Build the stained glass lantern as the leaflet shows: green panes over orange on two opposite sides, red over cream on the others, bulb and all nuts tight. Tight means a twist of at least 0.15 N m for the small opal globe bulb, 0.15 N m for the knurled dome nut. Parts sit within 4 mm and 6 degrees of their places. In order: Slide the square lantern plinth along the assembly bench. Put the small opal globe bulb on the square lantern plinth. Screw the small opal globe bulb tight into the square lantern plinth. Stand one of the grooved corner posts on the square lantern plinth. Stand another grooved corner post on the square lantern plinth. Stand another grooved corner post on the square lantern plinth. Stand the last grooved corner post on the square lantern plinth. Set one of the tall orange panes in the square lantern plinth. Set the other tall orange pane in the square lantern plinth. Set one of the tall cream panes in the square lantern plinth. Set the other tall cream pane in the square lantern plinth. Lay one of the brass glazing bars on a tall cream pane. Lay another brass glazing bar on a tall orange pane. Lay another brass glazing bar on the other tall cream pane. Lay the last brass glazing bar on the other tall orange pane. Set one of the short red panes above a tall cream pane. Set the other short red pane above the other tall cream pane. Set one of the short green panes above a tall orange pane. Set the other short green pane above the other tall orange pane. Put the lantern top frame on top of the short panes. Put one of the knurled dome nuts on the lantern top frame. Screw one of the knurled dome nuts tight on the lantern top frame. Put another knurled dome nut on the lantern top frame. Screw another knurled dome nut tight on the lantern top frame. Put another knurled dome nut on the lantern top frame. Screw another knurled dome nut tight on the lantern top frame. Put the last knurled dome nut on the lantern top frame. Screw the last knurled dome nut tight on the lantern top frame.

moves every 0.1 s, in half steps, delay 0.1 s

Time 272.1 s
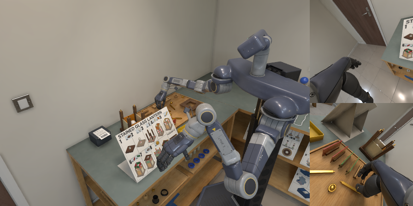C529 R504718614499600500437499423020t515530624i524564625m506564625r490540566l479539560e579664592 L511650396500600500597500526096t515512623i521394624m504394625r487393622l472396602e572662377

R507518503
hold
hold
R502498499
hold
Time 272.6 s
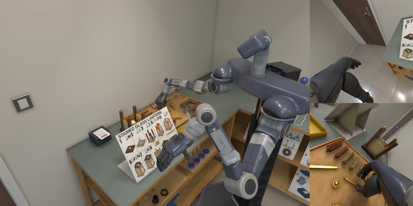C529 R506723616500600500438500422020t515530624i524564625m506564625r490540566l479539560e577665592 L511650396500600500597500526096t515512623i521394624m504394625r487393622l472396602e573662377

R502498499
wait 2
R502512499
R502528499
R501538497e487504495
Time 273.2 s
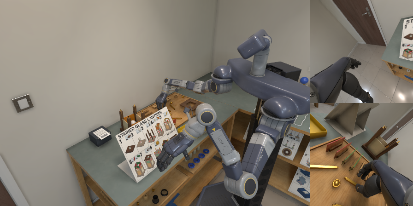C529 R506725616500600500438500422020t515530624i524564625m506564625r490540566l479539560e577665591 L511650396500600500597500526096t515512623i521394624m504394625r487393622l472396602e572662377

R502540499501498502500t500503500i500496500m500496500e487502495
R503532501t500504500i500495500m500495500
R502522499t500504500i500495500m500495500
R502510499t500504500i500495500m500495500
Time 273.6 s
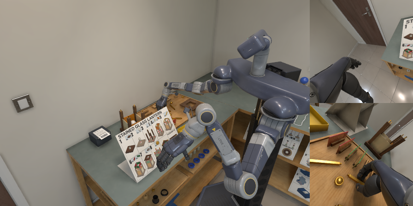C529 R505733616500600500438500421015t515532624i524561626m506561625r490540566l479539560e574666590 L511650396500600500597500526096t515512623i521394624m504394625r487393622l472396602e572662377

Rt500503500i500495500m500495500
Rt500504500i500494500m500495500
Rt500499500i500494500m500497500
Rt500503499i499498499m500498499
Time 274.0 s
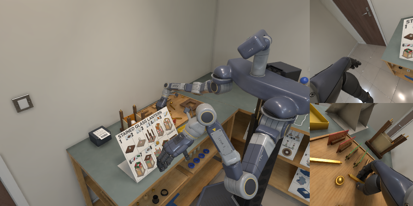C529 R505734616499600500438500421007t515535624i524557626m506557626r490540566l479539560e573666590 L511650396500600500597500526096t515512623i521394624m504394625r487393622l472396602e572662377

Rt501509497i499497498m500497498r500500498l500501498
Rt502516495i498495497m500495497r500500497l501500497
Ri499494497m500494497l501501497
Ri498493498r500500497l501501497
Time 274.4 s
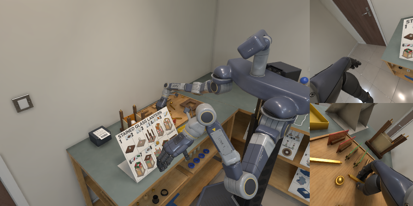C529 R505735616500600500438500421005t515536624i524556626m506556625r490540564l479539558e573666590 L511650396500600500597500526096t515512623i521394624m504394625r487393622l472396602e572662377

Rm499493497r500500497
R503496498r500500497l500500498
R502482499i499493497r500500497l500500498
R501462497
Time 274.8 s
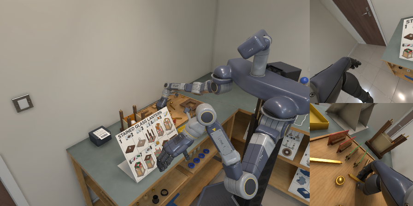C529 R505734616500600500438500421004t515536624i523556626m506555625r490540561l479540555e573666590 L511650396500600500597500526096t515512623i521394624m504394625r487393622l472396602e572662377

R495442493500502500500t501514495m500494497r500501497l500501498
R490430485
R475422471498506501500
R459418455498508501500r499501498l500501498e507488507
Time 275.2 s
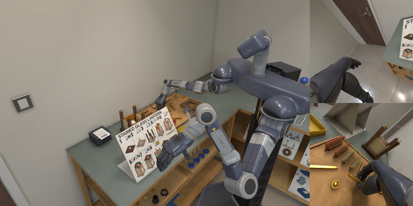C529 R504726615500600500438500422004t515536624i524555625m506555625r490541558l479541553e577665592 L511650396500600500597500526096t515512623i521394624m504394625r487393622l472396602e572662377

R446420443499510503500e498484508
R438422436499512503500
R435426431498512501500t501513496r500502499
R434432429498512501500
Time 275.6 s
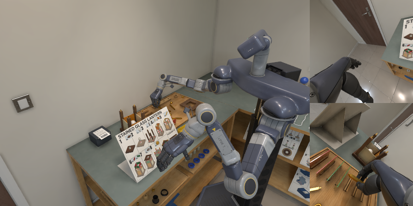C529 R492706603499600500432499427004t515536624i524555625m506555625r490542556l478542551e577662593 L511650396500600500597500526096t515512623i521394624m504394625r487393622l472396602e572662377

R433436427498512501500
R432440426498512501500e458476495
R430444424498514504500e452474494
R432450426498514504500e449476489
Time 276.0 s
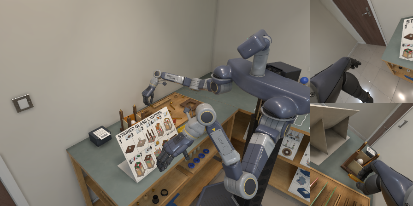C529 R477692587498600499425498434004t515536624i524555625m506555625r490543555l478542551e569658592 L511650396500600500597500526096t515512623i521394624m504394625r487393622l472396602e572662377

R440462434498512501500
R451478447498510501500
R467496462
R482508478499504503500
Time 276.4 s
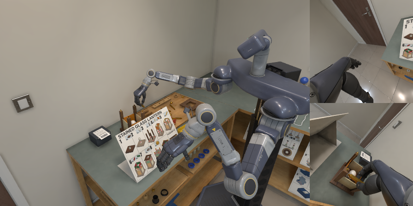C529 R465685574498600498420497440004t515536624i524555625m506555625r490543555l478542551e559653589 L511650396500600500597500526096t515512623i521394624m504394625r487393622l472396602e572662377

R493506490
hold
hold
hold
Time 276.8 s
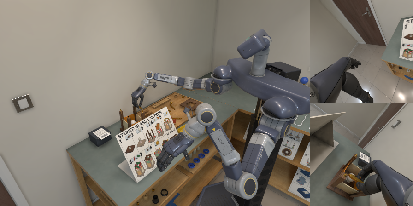C529 R461686570496600498418496442004t515536624i524555625m506555625r490543555l478542551e557654588 L511650396500600500597500526096t515512623i521394624m504394625r487393622l472396602e572662377

hold
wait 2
R502506499501498502500
R501512497499496503500
R502514496
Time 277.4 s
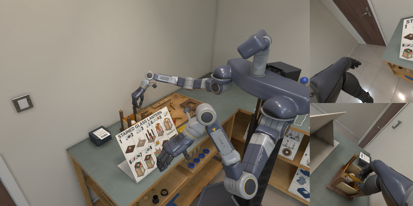C529 R461687570496600498419495441004t515536624i524555625m506555625r490543555l478542551e557655588 L511650396500600500597500526096t515512623i521394624m504394625r487393622l472396602e572662377

R503514498501498502500
R504516499
R503514501500500500500
R502506499
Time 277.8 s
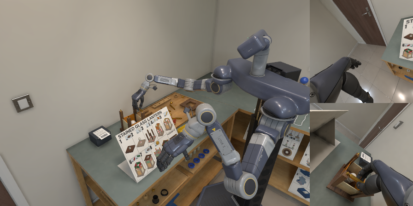C529 R461691569495600498420494440004t515536624i524555625m506555625r490543555l478542551e558657587 L511650396500600500597500526096t515512623i521394624m504394625r487393622l472396602e572662377

hold
R503498498
hold
R503500501
R502518499
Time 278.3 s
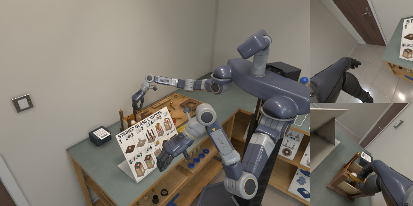C529 R461692569495600497420494441004t515536624i524555625m506555625r490543555l478542551e558658587 L511650396500600500597500526096t515512623i521394624m504394625r487393622l472396602e572662377

R502538499e501512494
R503552498e503518493
R504554499
R503544498
